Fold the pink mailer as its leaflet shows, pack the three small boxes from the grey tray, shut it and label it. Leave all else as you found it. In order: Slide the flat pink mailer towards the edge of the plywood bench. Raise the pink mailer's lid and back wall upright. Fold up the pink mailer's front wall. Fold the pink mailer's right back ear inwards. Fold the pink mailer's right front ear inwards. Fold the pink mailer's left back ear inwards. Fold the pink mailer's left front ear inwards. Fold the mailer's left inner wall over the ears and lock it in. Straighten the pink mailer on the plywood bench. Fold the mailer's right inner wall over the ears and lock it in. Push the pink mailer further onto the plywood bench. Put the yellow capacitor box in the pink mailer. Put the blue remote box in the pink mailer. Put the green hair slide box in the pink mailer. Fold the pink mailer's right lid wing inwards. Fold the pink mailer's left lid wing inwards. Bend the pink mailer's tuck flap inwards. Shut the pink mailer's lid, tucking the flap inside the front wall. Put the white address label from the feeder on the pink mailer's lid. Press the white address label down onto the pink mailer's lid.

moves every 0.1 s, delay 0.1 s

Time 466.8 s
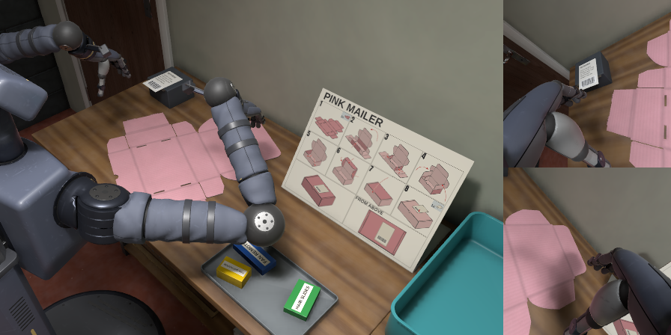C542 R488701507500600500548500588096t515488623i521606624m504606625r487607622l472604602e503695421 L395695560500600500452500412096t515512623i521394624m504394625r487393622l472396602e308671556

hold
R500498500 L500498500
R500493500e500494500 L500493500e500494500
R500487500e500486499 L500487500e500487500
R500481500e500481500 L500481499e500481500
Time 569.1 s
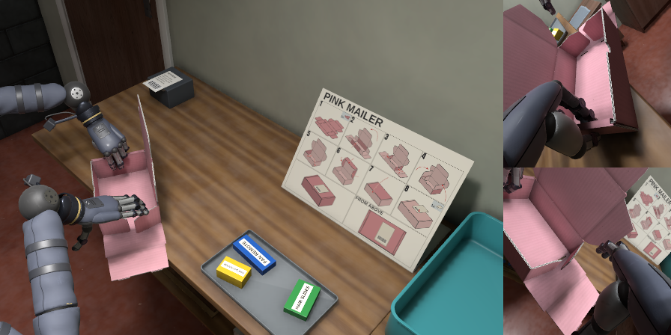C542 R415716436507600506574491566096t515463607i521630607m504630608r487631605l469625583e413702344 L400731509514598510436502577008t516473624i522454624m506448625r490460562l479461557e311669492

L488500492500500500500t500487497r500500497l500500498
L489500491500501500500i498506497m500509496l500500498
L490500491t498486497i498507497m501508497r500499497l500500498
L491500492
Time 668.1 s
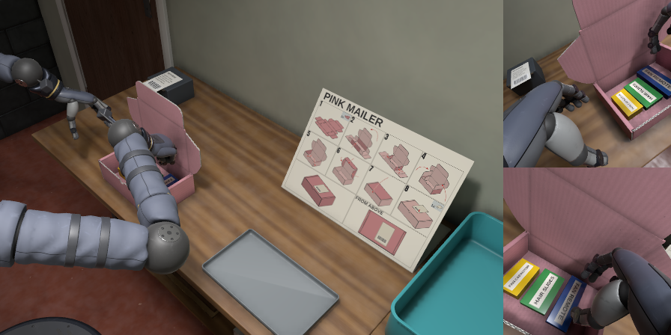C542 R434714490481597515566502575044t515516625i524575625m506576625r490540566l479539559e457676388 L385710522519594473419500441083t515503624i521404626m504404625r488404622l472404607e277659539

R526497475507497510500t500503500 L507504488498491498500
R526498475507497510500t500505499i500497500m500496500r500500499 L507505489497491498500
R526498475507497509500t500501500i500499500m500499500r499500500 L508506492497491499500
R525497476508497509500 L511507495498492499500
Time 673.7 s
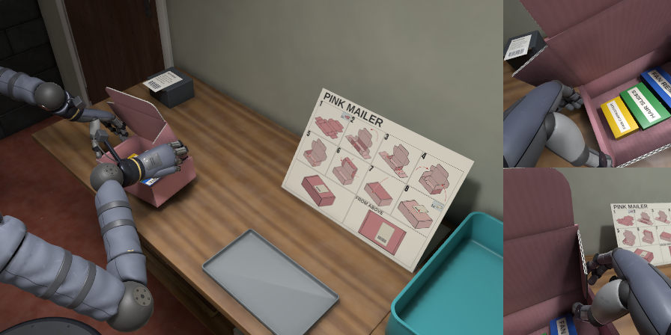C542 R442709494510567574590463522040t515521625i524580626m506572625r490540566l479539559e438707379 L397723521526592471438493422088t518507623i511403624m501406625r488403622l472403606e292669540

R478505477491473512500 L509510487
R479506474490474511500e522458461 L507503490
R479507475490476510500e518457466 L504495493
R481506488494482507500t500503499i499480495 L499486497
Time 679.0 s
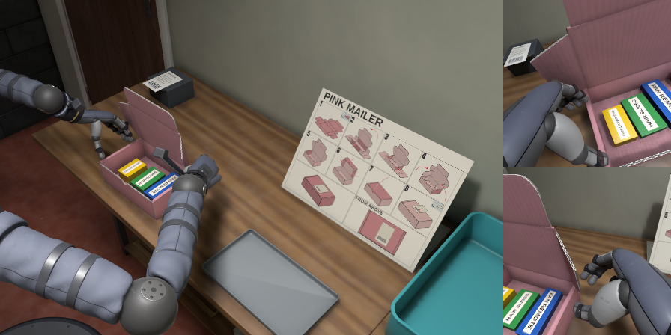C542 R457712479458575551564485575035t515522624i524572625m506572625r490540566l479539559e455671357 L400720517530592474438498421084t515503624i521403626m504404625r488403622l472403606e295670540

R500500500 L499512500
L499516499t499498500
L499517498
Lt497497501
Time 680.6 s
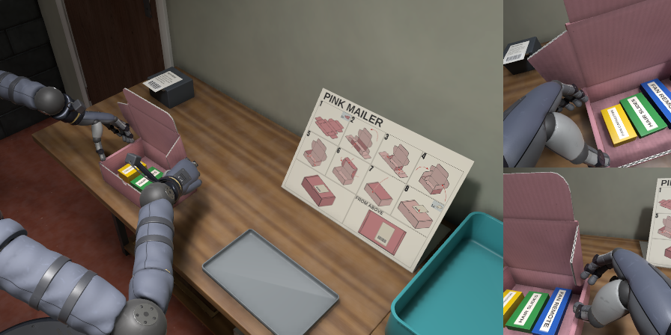C542 R447713479468574559572478566036t515522624i524574625m506572625r490540566l479539559e450682354 L400722517530591473438497421086t516504624i521403625m504404625r488403622l472403606e295671539

R484501512506514496500i500498500
R485501514506514495500i500498500e479538518 Lt492492500
R487501514505513495500
R493501510503508497500 Li500503501
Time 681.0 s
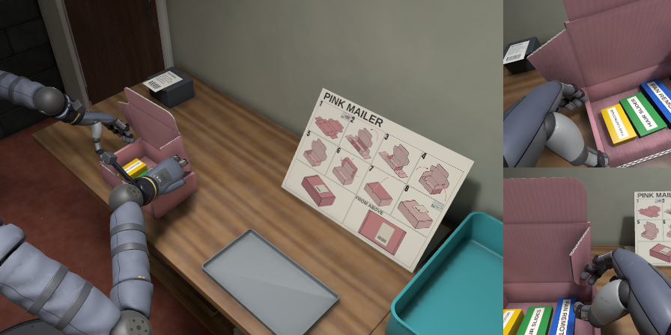C542 R441713484489569572583467545035t515522624i523571625m506572625r490540566l479539559e442698359 L400722517530591473438497421086t516504624i520402625m504404625r488403622l472403606e295671539

R498502505 Lt492491501i500504501
Lt491491501
Ri501501500
R500502504500501500500 L499517499i500505501
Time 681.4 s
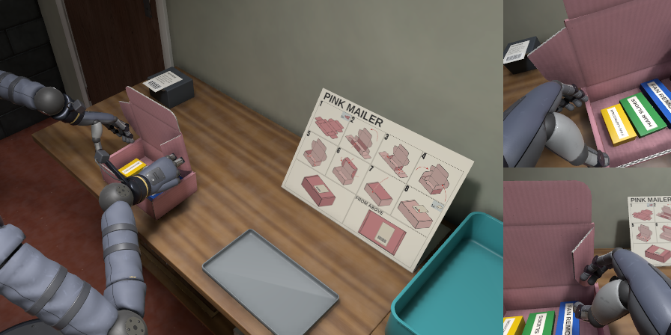C542 R440713485494568573584464540035t515522624i523571625m506572625r490540566l479539559e438704362 L400722517530591473439497421086t516504624i521402625m504404625r488403622l472403606e295671539

R497502510502507498500
R495502517504513495500i501502500
R496502521505516493500i501502501 Lt491490501
R497502522505515493500 Li500505501
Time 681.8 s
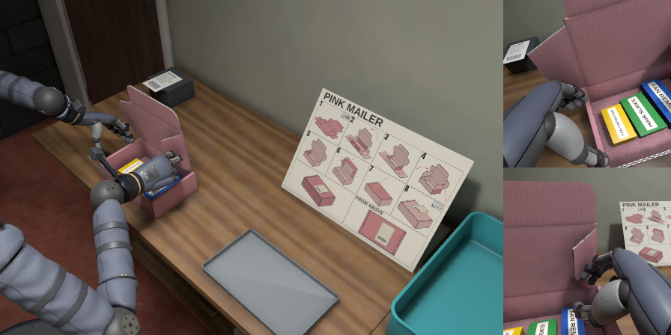C542 R439713488504565576587460530035t515522624i524571625m506572625r490540566l479539559e433710368 L400722517530591473439497421086t516504624i521403625m504404625r488403622l472403606e295671539

R500501519504510494500 Lt490490500
R503501516503505496500 Lt490490500i500506501
R505501512502503498500i500501500
R505501509501502499500e500500508 Lt490489500
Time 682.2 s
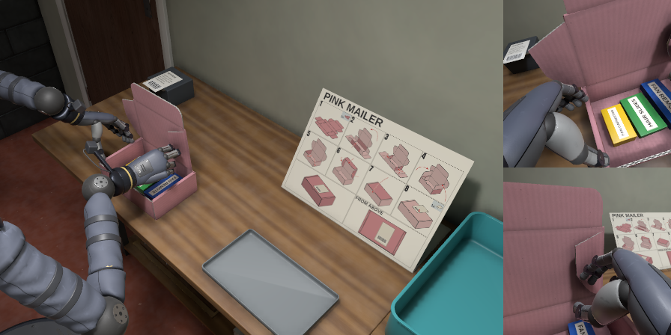C542 R439713496521559578586451514035t515522624i524572626m506572625r490540566l479539559e424718379 L400722517530591473439497421085t516504624i521403625m504404625r488403622l472403606e295671539

R503501506 Lt489489500
Ri500502500
Lt489488500
Ri500502500 Li500507501
Ri500502500
R502501500499499501500
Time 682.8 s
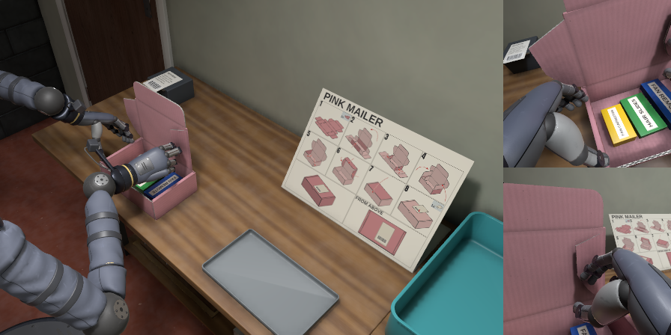C542 R439713498523558578586450511035t515522624i524572625m506572625r490540566l479539559e423718381 L400722517531591473439497421086t516504624i521403625m504404625r488403622l472403606e295671539

R499502490496492504500i500502500 Lt489487500
R495502479493484507500
R494502472492480509500i500502500e533470456 Lt488487500
R494503470492480510500e534461455 Li500508501
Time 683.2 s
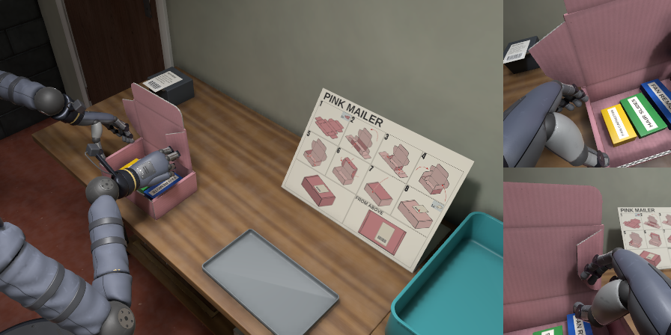C542 R437713491507564576586457528036t515522624i524573625m506572625r490540566l479539559e429715374 L400722517531591473439497421086t516504624i521403625m504404625r488403622l472403606e295672539

R497503468492481509500 Lt488486500
R500502469492483508500i500499500
R502501480495489505500i500498500 Li500509501
hold
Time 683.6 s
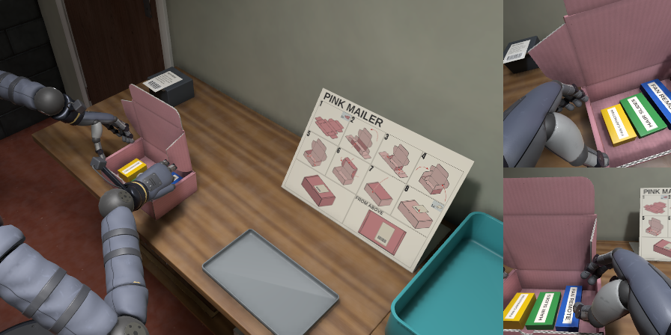C542 R435714477480571567580472553036t515522624i524574625m506572625r490540566l479539559e441697355 L400722517531591473439497421086t515504624i521403625m504404625r488403622l472403606e295671539

hold
Lt488485500
hold
Lt488484501
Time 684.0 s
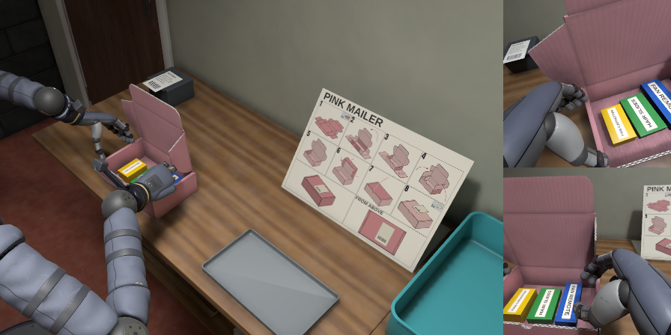C542 R435714477478572566579472555036t515522624i524572625m506572625r490540566l479539559e443694352 L400722517531591473439497421086t515504624i521403625m504404625r488403622l472403606e295671539

R502502502 Li500510502
R503503503
hold
hold
R505500499495499501500t500497500i500503500m500503500 L498512500t488484500
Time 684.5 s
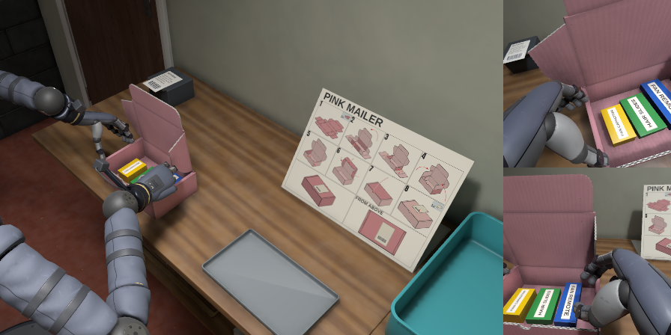C542 R435714477479572566579472555036t515522624i524572625m506572625r490540566l479539559e443694353 L400722517531591473439497421085t515503625i521403626m504404625r488403622l472403606e295671539

R508499496490498501500t500488500i500511500m500511500 L498507500
R508498494488497501500t500480500i500519500m500519500 L498502501
R507499493487497501500t500479500i500520500m500521500 L497496500t495490499i500507500
R507498493487497501500m500514500 L494490500t505504500i500505500
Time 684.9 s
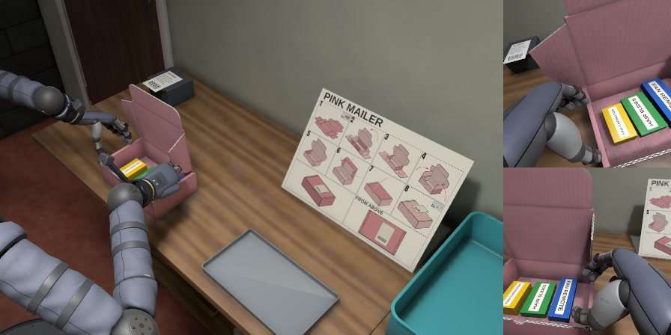C542 R437714475477577559578479559049t515515624i524579625m506579625r490540566l479539559e447688353 L400721517530592474439497421075t507496625i521407626m504404625r488403622l472403606e294671539

R507498492488497501500i500507500 L490486503500501499500t510512500i500497499e487488502
R507498492488497501500i500503500 L485486510498503495500t510513500i500492499
R507499494488497500500i500501500 L482488518495506492500i500492499
R508500498488497500500 L479489523494508490500
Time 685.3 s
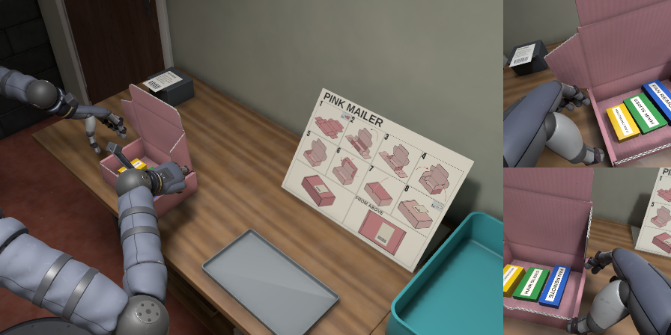C542 R440714471472587541575493566084t515497624i524597626m506596625r490540566l479539559e451681356 L396716519532591472437498422077t512499625i521409626m504404625r488403622l472403606e288667540

R509503503490497501500 L480490525493509489500
R509505508494498501500 L483492527493509490500i500499500
R508507512 L489493529494508490500
R506508513 L500494529496505492500
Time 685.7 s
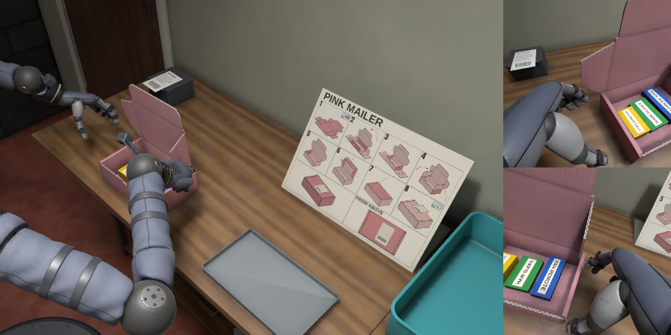C542 R444715471470592527572503569084t515497624i524596626m506596625r490540566l479539559e454679361 L388712529540582459428501431083t515502624i521404625m504404625r488403622l472403606e271661536

R504508512 L510498527497503495500
R501509509 L517501523
R499509506 L520502520
R498510505 L522502512e522502507
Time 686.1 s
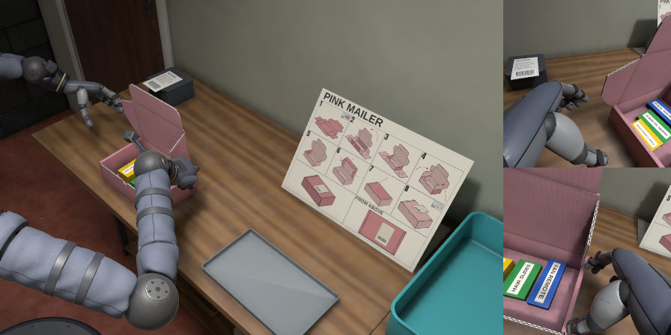C542 R445718476470592526572503569084t515497624i524597626m506596625r490540566l479539559e454682366 L391710541544576453424504435083t515502624i521404625m504404625r488403622l472403606e273661537

R497510504e500503504 L521501505
R498511502 L518500497
R499511500 L515501490
R499515499 L514501486
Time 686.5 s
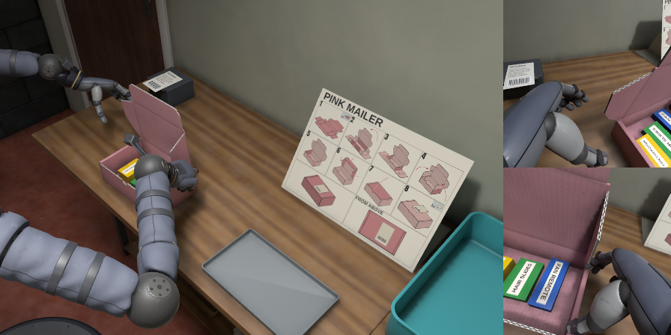C542 R445722478470592527572503569085t515497624i524596626m506596625r490540566l479539559e453683368 L399711544544576453424504435083t515502624i521404625m504404625r488403622l472403606e281662540

R499519499 L513501487
Rt499502501 L509501492
R498519499t498503501
Rt497504501i498502499
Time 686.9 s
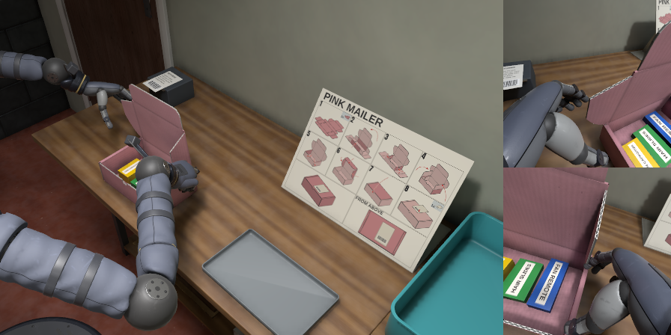C542 R445722478470591528572503569086t517495624i525595626m506596625r490540566l479539559e453683368 L404710538544576453424504435083t515502624i521404625m504404625r488403622l472403606e286662540

R497519499498501499500t496504501i497502499
Rt496505501
Rt495505501i497503500
Ri497503500
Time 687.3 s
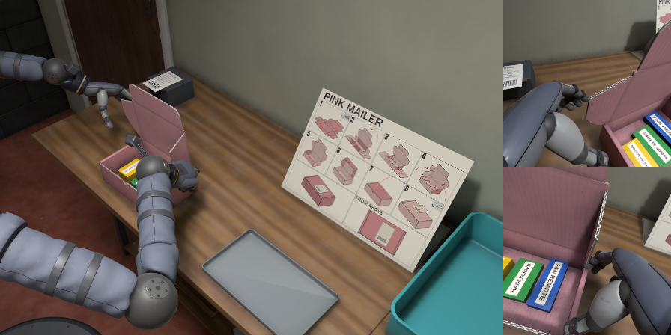C542 R445722478470591527572503570085t517495624i525595625m506596625r490540566l479539559e453683368 L404710538544576453424504435083t515502624i521404625m504404625r488403622l472403606e286663540

Rt495506500
Ri497503500 L502502502
Rt495506500 L503503503
Ri497503500 L504503503
Rt495506501
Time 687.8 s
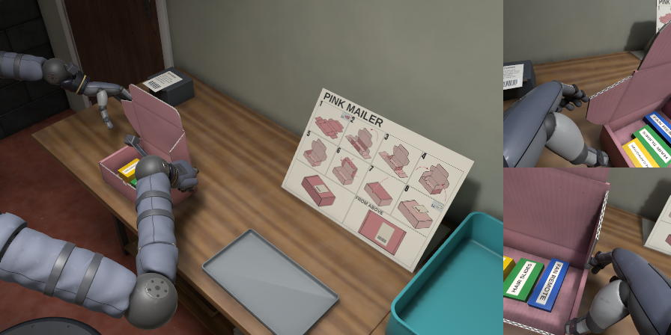C542 R445722478470591527572503570085t516496624i524596626m506596625r490540566l479539559e453683368 L404711538545576453424504435083t515502624i521404625m504404625r488403622l472403606e286663540

Rt494506501i497502499
hold
Rt494507501
hold
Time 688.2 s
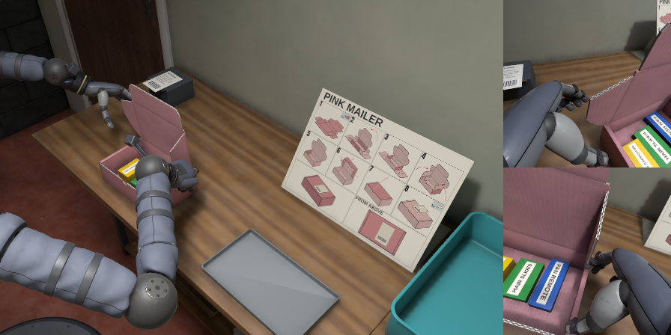C542 R445722478470591527572503570085t516496624i524596626m506596625r490540566l479539559e453683368 L405711538544576453424504435083t515502624i521404625m504404625r488403622l472403606e286663540

Rt494507500
R499520499t494507500
hold
Rt494508501
hold
hold
hold
Rt494509501
Rt494509500
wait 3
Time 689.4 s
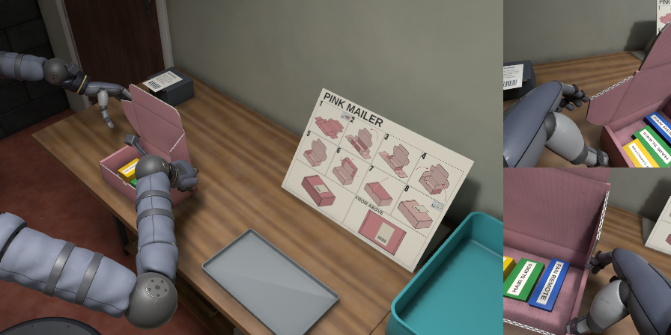C542 R445722478470591527572503570085t515496624i523597625m506596625r490540566l479539559e453683368 L405711538545576453424504435083t515502624i521404625m504404625r488403622l472403606e286663540

hold
Rt493510501
hold
hold
Ri498501500
hold
hold
Rt493510501
Rt493511501
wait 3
Ri499500500
Lt500502500i500499500m500498500r500498500l500499499
L498502498500499500500i500498500
Rt493511501 L493502493
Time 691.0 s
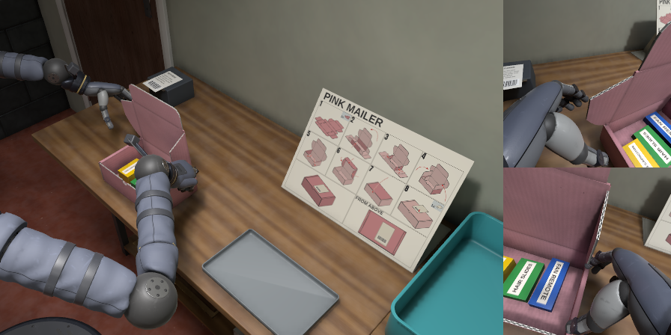C542 R445722478470591527572503569085t515497624i524597625m506596625r490540566l479539559e453683368 L405711538545576453424505435085t515503624i521403625m504403625r488402622l472403606e286663540

L490503491500499500500
Rt493512501 L489503491501499500500
L490503492
L492503493
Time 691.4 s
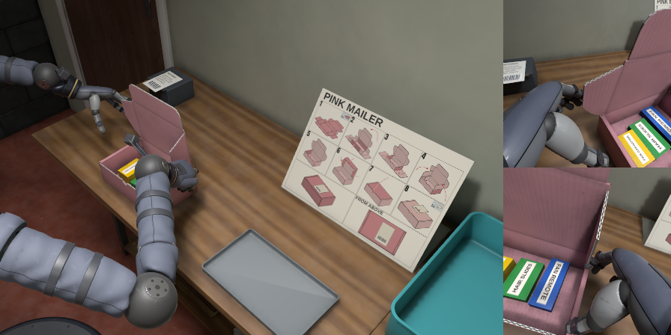C542 R445722478470591527572503569085t515497624i524597625m506596625r490540566l479539559e453683368 L399711534546577455425506434087t515504624i521402625m504402625r488401622l473405607e281663539

L493503492499500500500
L494503492
L495503491500500500500i500501500
L496503490500499500500i500502500
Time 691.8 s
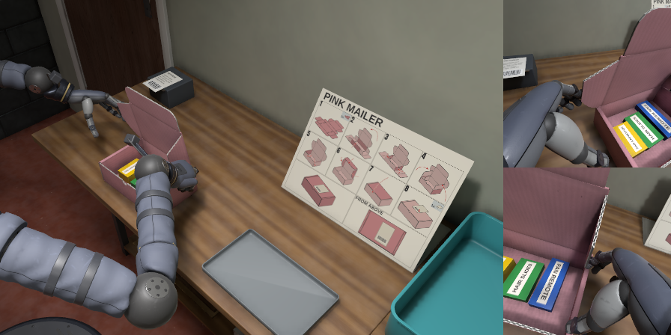C542 R445722478470591527572504569085t515497624i524597625m506596625r490540566l479539559e453683368 L396711530546576455426506434088t515504624i521400625m504402625r488401622l473405607e276663538

Rt493512501i498500501 L498503488500498500500i500503501
L500504487501498499500i500504501
L502503487502497498500i501505501
Rt497507501i499501500m500499500 L504503486501496498500i501507502
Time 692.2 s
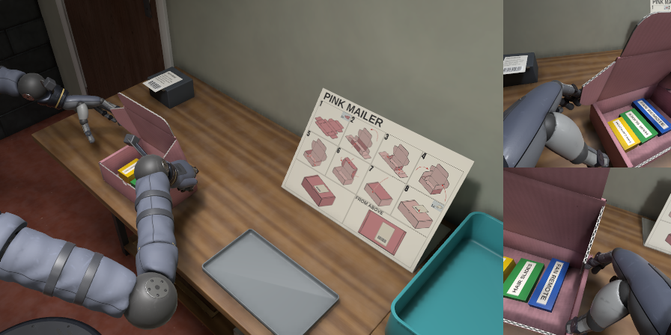C542 R445722478470592527572503569084t515497625i524596626m506596625r490540566l479539559e453683368 L394712525549576458428508431089t515504624i520398624m504402625r488401622l473405607e274666537

Rt499508501i500499500m500497500r500500499l500500499 L506503485501495498500e503511498
Rt500513501i500496500m500494500r500500497l501500497 L507503486502495498500i502507502
Rt500517501i499494500m500493500 L509502486503494497500i502506501
Rt499516501i499495500m500496500r500500497 L511503484503492497500
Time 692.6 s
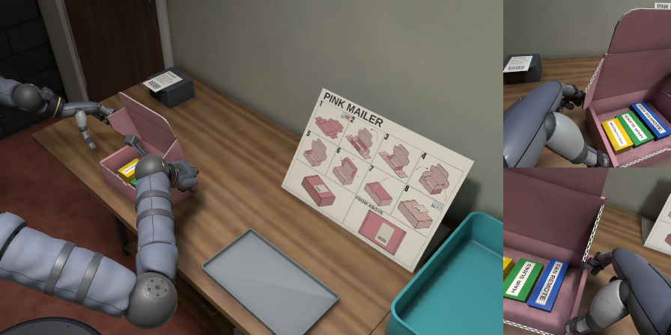C542 R445722478470592527572503569083t516496624i525596626m506592625r490540564l479539558e453683368 L395713519555576465435513425087t515504624i520402626m504402625r488401622l473405607e274670535

Rt499513501m499500500r500500497l500500498 L513503483503490496500i503504500
Rt499510501i498496500m500503500l500500498 L515503483504488495500i503503500
Rt498507501i498497500m500504500r500500497l500500498 L513501487503491496500i503502500
Rt498506501i498498500l500501498 L507501494502496499500
